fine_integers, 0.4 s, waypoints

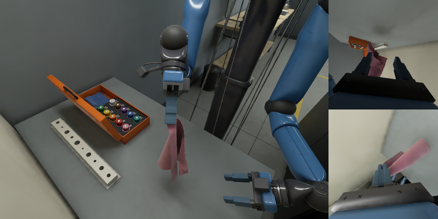R 528 2 385, 57 44 -69, -55 -42 -72, 2. L 476 217 171, 33 -80 -50, 92 38 0, 61. Base. Camera 774 164 701, -58 -44 -69, -63 77 4
52771,155,38513,-21309,10591,-4494,175,47559,21676,17126,12078,18060,-6950,6114,0,0,0

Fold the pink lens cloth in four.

53223,-256,38222,-22141,8051,-3499,0,47566,21685,17117,12078,18061,-6951,6114,2,9,1
